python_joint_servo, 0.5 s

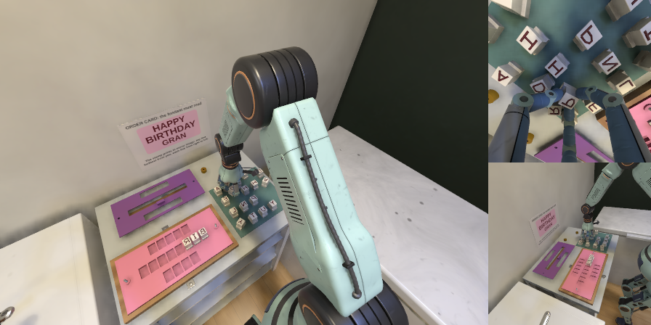R joints 8 34 108 2 31 -117, 463 -70 870, 0 0 -100, -31 95 0, 24, tips 0 -20 145, 18 9 146, -18 9 146. Torso joints 292. Base. Camera 37 165 1544, 56 -39 -73, -57 -82 0
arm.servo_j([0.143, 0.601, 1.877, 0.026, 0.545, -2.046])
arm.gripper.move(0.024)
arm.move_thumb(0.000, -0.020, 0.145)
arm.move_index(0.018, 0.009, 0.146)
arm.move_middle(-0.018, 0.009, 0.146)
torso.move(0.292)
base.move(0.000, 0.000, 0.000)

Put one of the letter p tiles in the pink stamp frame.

arm.servo_j([-0.009, 0.471, 1.929, -0.011, 0.620, -1.430])
arm.gripper.move(0.009)
arm.move_thumb(0.000, -0.016, 0.143)
arm.move_index(0.008, 0.005, 0.141)
arm.move_middle(-0.007, 0.004, 0.141)
